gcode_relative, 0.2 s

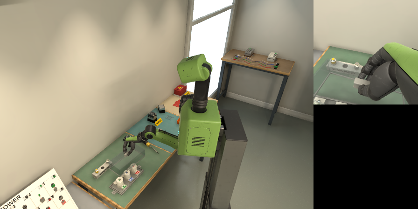R 436 -179 167, 26 34 -90, 82 -58 2, 9, tips 14 35 124, 24 58 126, 6 59 126, -11 43 56. Base. Camera 159 895 1219, 8 -84 -53, -99 -10 2

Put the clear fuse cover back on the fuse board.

G91 G1 X-3.0 Y36.2 Z0.0 A0.7 B0.3 C4.4 S0.0
